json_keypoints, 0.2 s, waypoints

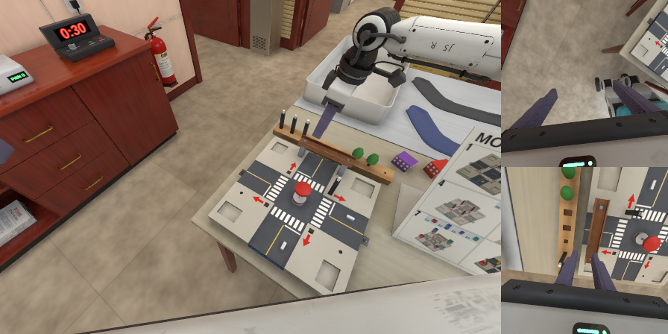R 557 -265 937, 8 10 -99, -75 66 0, 32. L 340 334 1163, 0 0 -100, 0 -100 0, 128. Base. Camera 144 -9 1344, 60 -8 -80, -13 -99 0
{"right": {"points": [547.1, -276.5, 1056.5, 576.0, -281.8, 937.3, 537.1, -247.8, 937.6]}, "left": {"points": [340.3, 333.7, 1283.3, 340.6, 259.8, 1163.2, 340.3, 407.8, 1163.4]}, "base": [0.0, 0.0, 0.000]}

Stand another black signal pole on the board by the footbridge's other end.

{"right": {"points": [589.2, -278.6, 1055.1, 621.8, -280.1, 936.8, 582.8, -246.2, 936.9]}, "left": {"points": [340.5, 333.8, 1283.2, 340.6, 259.8, 1163.2, 340.4, 407.8, 1163.2]}, "base": [-0.1, 0.0, 0.000]}
